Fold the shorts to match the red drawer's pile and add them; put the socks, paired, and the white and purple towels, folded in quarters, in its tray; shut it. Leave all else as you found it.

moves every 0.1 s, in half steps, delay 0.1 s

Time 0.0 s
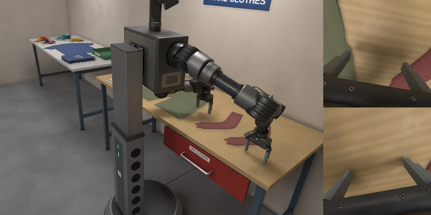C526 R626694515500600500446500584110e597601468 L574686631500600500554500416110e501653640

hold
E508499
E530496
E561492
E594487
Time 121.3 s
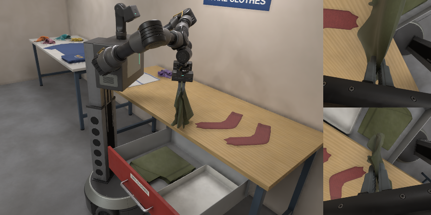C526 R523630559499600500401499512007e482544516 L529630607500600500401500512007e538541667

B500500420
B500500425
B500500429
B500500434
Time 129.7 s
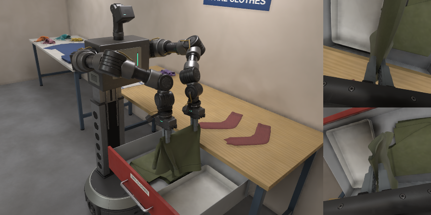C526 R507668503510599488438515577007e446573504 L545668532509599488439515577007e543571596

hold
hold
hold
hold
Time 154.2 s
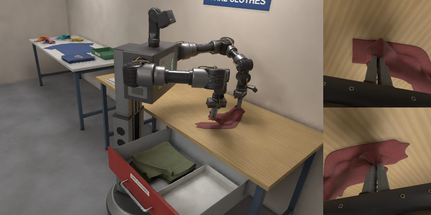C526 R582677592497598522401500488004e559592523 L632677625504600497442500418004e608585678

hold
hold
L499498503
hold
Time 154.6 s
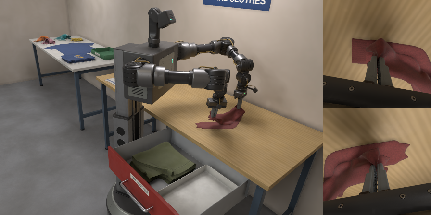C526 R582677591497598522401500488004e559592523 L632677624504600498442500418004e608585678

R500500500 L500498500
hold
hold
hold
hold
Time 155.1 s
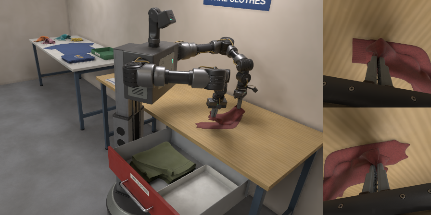C526 R582677592497598522401500488004e559592523 L632677625504600498442500418004e608585678

L500500500
R502498495 L503500497
R514496481 L514496483
R529494466 L527494467
R533494460 L532494462
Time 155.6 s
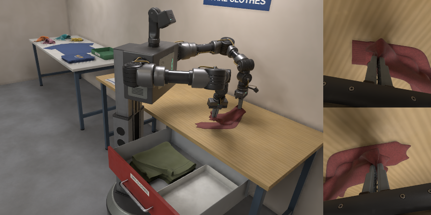C526 R584677589497598522401500488004e559592522 L634676623504600497442500418004e609585677

R528496464 L527496467
R518498475 L519496479
R510500487 L510500489
R502508499 L501508497
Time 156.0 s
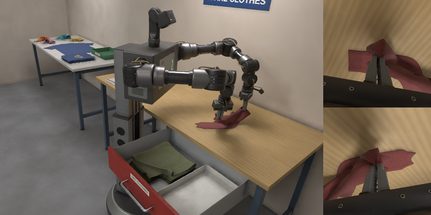C526 R589676583497597522401500488004e559591519 L639676616504600498442500418004e610584669

R497518503 L496520502
R492528508 L492528508
R490532511 L490532511
R487530514502500499500 L488528514
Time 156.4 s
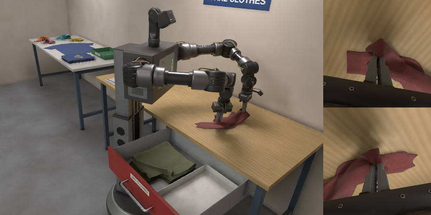C526 R588680583497598522401500487004e559593519 L638680617504600498442500418004e611587669

R487522514504502500500 L487522514
R485518515504502500500 L485518515
R483516516504500500500 L483516516
R480516520507500501500 L484514518
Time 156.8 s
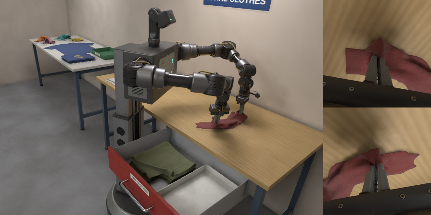C526 R586685587497597524401500488004e559598520 L636685620504600498442500418004e610590672

R483514521507500501500 L483514521e495504524
R484514522505500502500 L483516521e495500519
R482516523505500502500 L483516521
R481518521 L483518521
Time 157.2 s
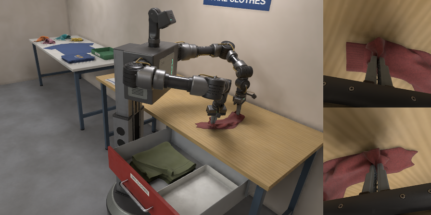C526 R582688591496596528401499488004e558602519 L632688624504600498442500418004e609591676

R483522521 L482522519
R483522521 L482524519
R485522520 L484522518
R488514514 L488514514
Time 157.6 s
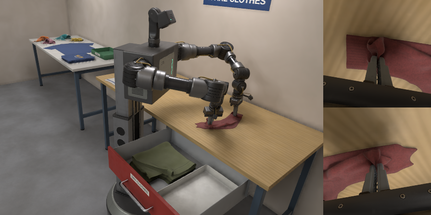C526 R579693596496595529401499488004e558606522 L629693629504600498442500418004e608593680

hold
hold
hold
hold
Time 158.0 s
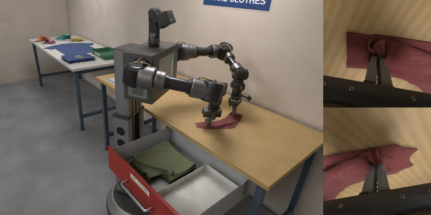C526 R578694597496596529401500488004e558608523 L628694630504600498442500418004e608595681

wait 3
L499500498
hold
R496500500500500500510 L502502504500500500508
R488502498500500500508 L506502508
R484504498500500500520 L507502512500500500520
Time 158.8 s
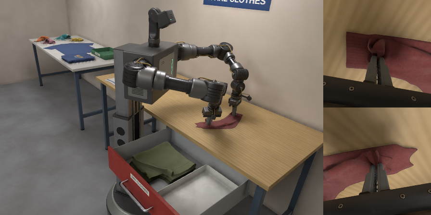C526 R577694597496596529401500488004e558608523 L628694630504600498442500418004e608595681

R484502498e499498494 L509502511
R486502497500500500524e500496496 L509502511500500500512
R486500497 L507502512
R487500499500500500512 L507502510500500500512
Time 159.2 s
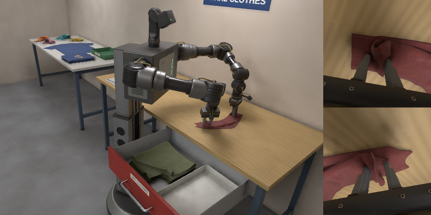C526 R574694596496596529401500489036e558608521 L630695632504600497442500418036e607595683

R488500498 L506500508
R490502498500500500512 L506500508500500500512
R491500500 L504500509
R493488499500500500503 L503488507500500500503
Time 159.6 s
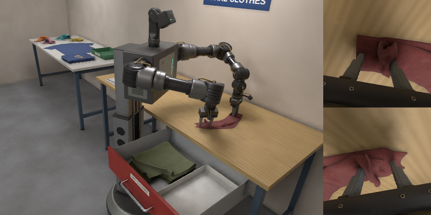C526 R572695596496596529401500489060e558608520 L631695634504600497442500418060e607595684

R493466499 L502466506
R493446499500500500503 L503444503500500500503
R494434501 L503432501
R497438499497500499500 L499438503500506500500
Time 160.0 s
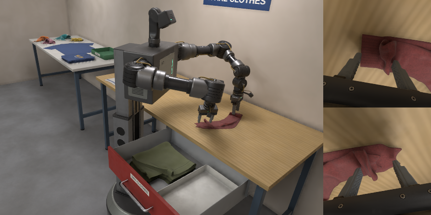C526 R571688596496596529401500489066e558604519 L632689636504600497442500418066e606592686

R501454493493500499500 L497454503500516500500e495468504
R506468489491498500503 L495468504503522501500
R512474482491498500500 L492474506503524501500
R517474473491500500500 L488474507501524502504
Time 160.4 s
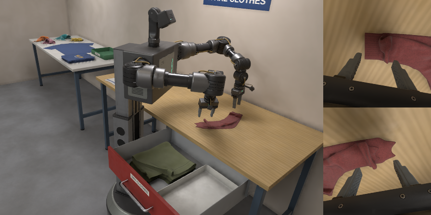C526 R571678595497597526401500488069e559596520 L631678636504600497435500424066e605585688

R521476467488500498500 L484474509501524502500
R525478463488498498500 L479476511503524501500
R530480459488498498500 L478478514503526501500
R537480449491500500504 L474482516501526502500
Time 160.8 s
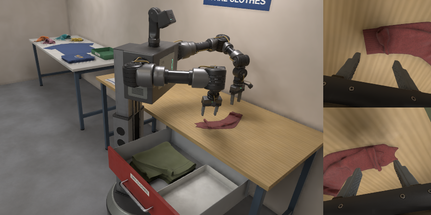C526 R576673587498598518401500487069e558588519 L627673639502600498421501439070e603581692

R541482443491500500500 L473482514501524502500
R545484439488498498505e495466489 L468484516503524501504
R548486435488498498500 L466486517503524501500
R554488429488500498500 L463488520501524502503
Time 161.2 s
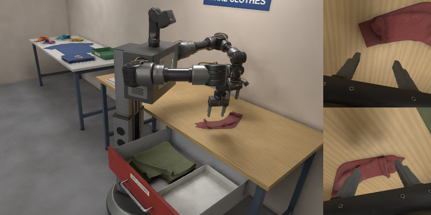C526 R583669577498599512401500487074e558584517 L623669641501600499412501452073e601580695

R557490425490500498500e494464496 L459490522501524502500
R562494421490498498503e494464501 L457492521501524502500e483492527
R564494416490498498500 L455496522503526501500e484490524
R549496433490500498500 L464498518503520501500e488488514
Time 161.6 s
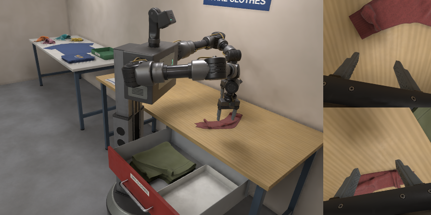C526 R597667559499600503401499486077e557576516 L613667646500600499404500470076e596579702

R526498465 L482500508
hold
L498500501
hold
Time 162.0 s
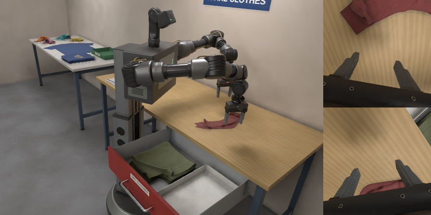C526 R602667553500600500401500486077e557576517 L610667648500600500403500477076e596578703

B499500504
B498500515
B495500532
R500500504 L500500504 B493500548
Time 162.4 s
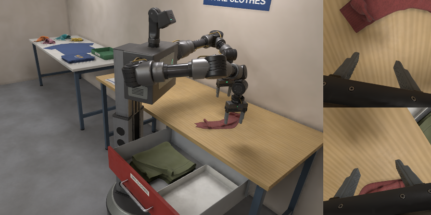C526 R602667555500600500401500484077e558576518 L608667650500600500403500475076e594578705

L497500508 B491500560
R498498507 B490499568
B489499570
B490499568
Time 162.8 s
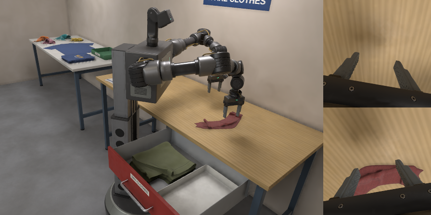C526 R604667578500600500405500468077e567576535 L595667674500600500409500459076e571578725

L500498498 B490499563
B492500551
B494500538
R502500496 L502498496 B497500522
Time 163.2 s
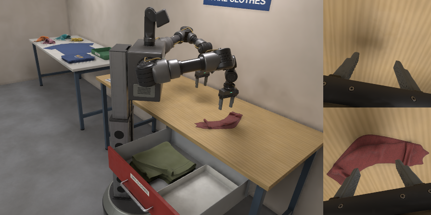C526 R602667604500600500413500451077e573576554 L575667696500600500418500443076e542578742

L504500494
R502502492 L506500494
L504500496
hold
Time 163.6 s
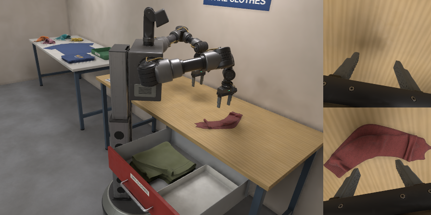C526 R601667609500600500415500448077e574576558 L570667700500600500420500440076e536578744

hold
R510530492
R524562480500502500503
R530580472500504500500
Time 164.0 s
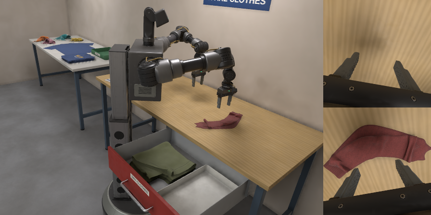C526 R602669608500600500415500448077e574578557 L570667700500600500420500440076e536578744

R528572474
R516544486
R506516496
hold
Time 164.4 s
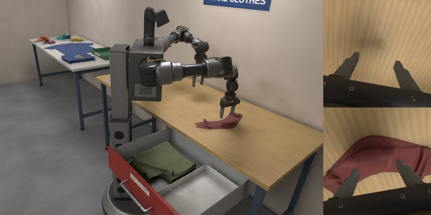C526 R607683603500600500414499449080e576588557 L571667699500600500420500440076e536578744

hold
hold
hold
hold
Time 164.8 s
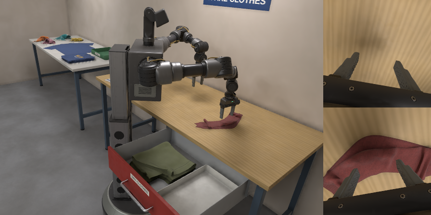C526 R607683603500600500414500449080e576588557 L571667699500600500420500440076e536578744

R496524506
R494548512
R492554514
R496542510
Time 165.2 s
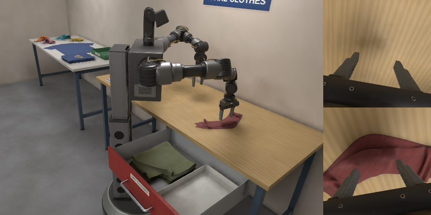C526 R606688605500600500414500449080e575592559 L571667699500600500420500440076e536578744

R498528506
R498520500
R500514498
R500512498
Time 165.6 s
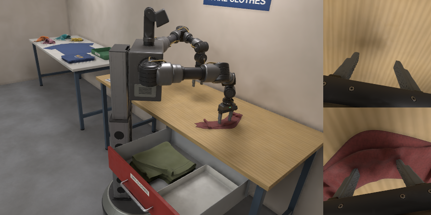C526 R606695606500600500414500449080e575597561 L571667699500600500420500440076e536578744

R500508500
R500506500
hold
hold
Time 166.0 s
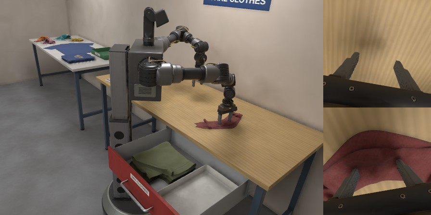C526 R606696606500600500414500449080e575598561 L571667699500600500420500440076e536578744

R500506500500500500490
R500506500500500500490
R500506500500500500490
hold
hold
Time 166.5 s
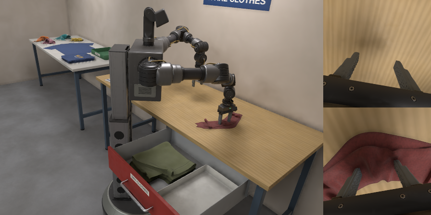C526 R606696606500600500414500449071e575598561 L571667699500600500420500440076e536578744

hold
R500506498500500500490
R500506498500500500490
R500506500502500500490
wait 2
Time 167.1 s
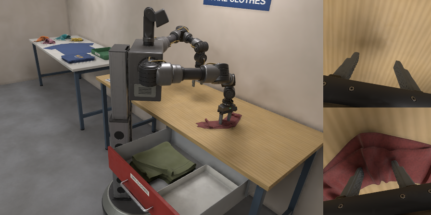C526 R606696606501600500414500449061e575598561 L571667699500600500420500440076e536578744

hold
R498506500500500500492
hold
R500506498
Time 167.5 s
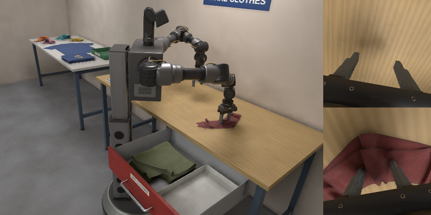C526 R606696606501600500414501449053e575598561 L571667699500600500420500440076e536578744

hold
R500506500500500502490
R500506500500500502490
R500506498500500500503
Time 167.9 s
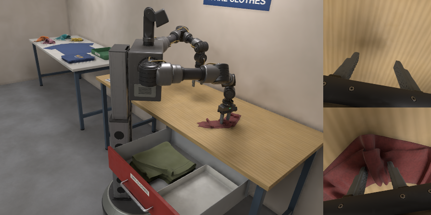C526 R606696606500600500414500449043e575598561 L571667699500600500420500440076e536578744

hold
R500506500500500500493
R498506500500500500490
R498506498500500500490
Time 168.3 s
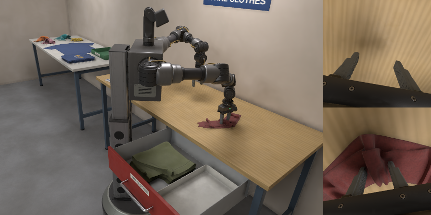C526 R606696606500600500414500449045e575598561 L571667699500600500420500440076e536578744

R500506498500500500490
hold
hold
R500506498500500502492
hold
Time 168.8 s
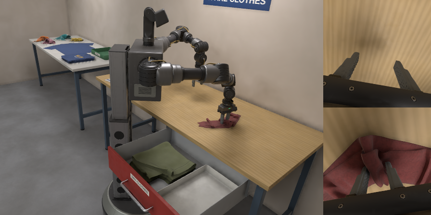C526 R606696606501600500414501449036e575598561 L571667699500600500420500440076e536578744

hold
hold
R500506500500500500490
R500506500500500500490
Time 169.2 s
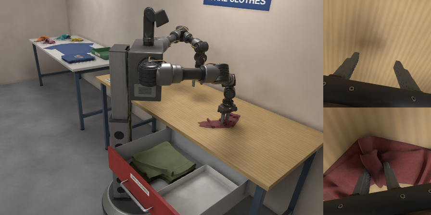C526 R606696606500600500414500449019e575598561 L571667699500600500420500440076e536578744

hold
hold
R498506498500500500492
hold
R500506498500500500494
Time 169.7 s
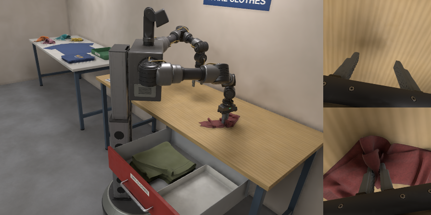C526 R606696606500600500414500449012e575598561 L571667699500600500420500440076e536578744

R500506500500500500494
hold
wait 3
R500502498
R500496498
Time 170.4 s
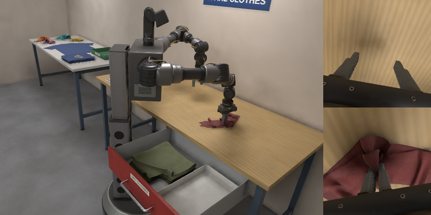C526 R606696606501600500414501449008e575598561 L571667699500600500420500440076e536578744

R500488500
R500482500
R498476500
R498470500
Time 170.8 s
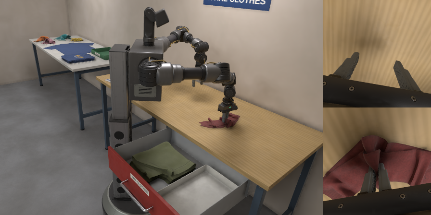C526 R606693606500600500414500449008e575596560 L571667699500600500420500440076e536578744

R500468500e500470498
R500466498
R500460500
R498452500
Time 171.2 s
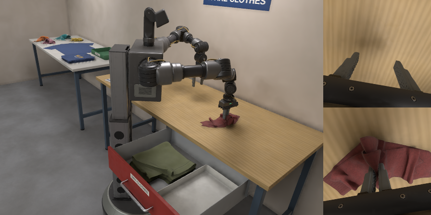C526 R606686606501600500414501449008e575591559 L571667699500600500420500440076e536578744

R498444498
R498436496
R498430496
R498424496
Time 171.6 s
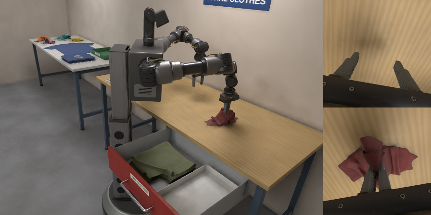C526 R606674606501600500414501449008e575583557 L571667699500600500420500440076e536578744

R498422496
R496424496
R496430494
R496434492e486444496
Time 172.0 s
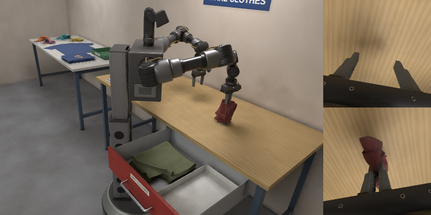C526 R605658605501600500414501449008e574572555 L571667699500600500420500440076e536578744

R496440486e484440494
R496444480e486448486
R496450472e490458474
R500454462
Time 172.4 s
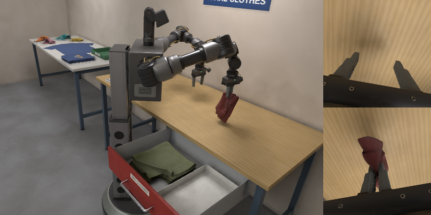C526 R604646602501600500414501449008e571561552 L571667700500600500420500440076e536578744

R500454456
R498458454e488464462
R498474470e490474478
hold
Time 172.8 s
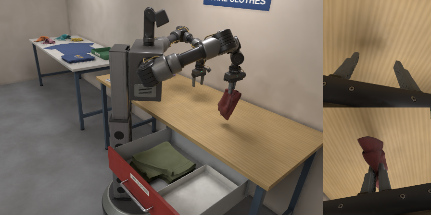C526 R604637593501600500414501449008e569554544 L571667699500600500420500440076e536578744

hold
hold
hold
hold
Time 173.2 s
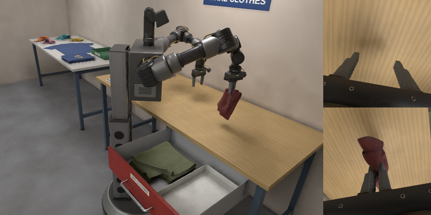C526 R604637593500600500414500449008e568552543 L571667700500600500420500440076e536578744

hold
hold
hold
hold
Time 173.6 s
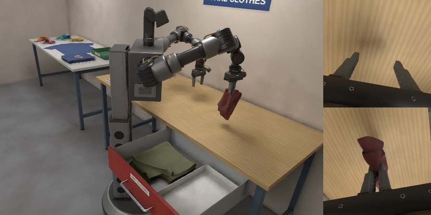C526 R604637593500600500414500449008e568552543 L571667699500600500420500440076e536578744

hold
R500498498
hold
hold
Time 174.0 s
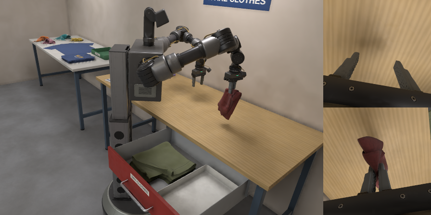C526 R604637593500600500414500449008e568552543 L571667699500600500420500440076e536578744

hold
hold
hold
hold
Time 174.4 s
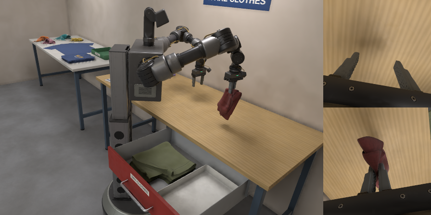C526 R604637593500600500414500449008e568552543 L571667699500600500420500440076e536578744

hold
hold
hold
hold
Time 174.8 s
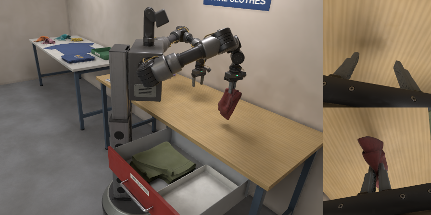C526 R604637593500600500414501449008e568552543 L571667699500600500420500440076e536578744

hold
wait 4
R492500466500510502500
R484500432500518502500
R480500416500522500500
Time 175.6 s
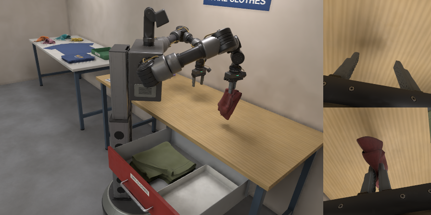C526 R604637591500600500413500452008e568552541 L571667700500600500420500440076e536578744

R480500414500524500500e492492416
R480498418500524500500e484482424
R480498422500524500500e478478428
R480500424498522502500
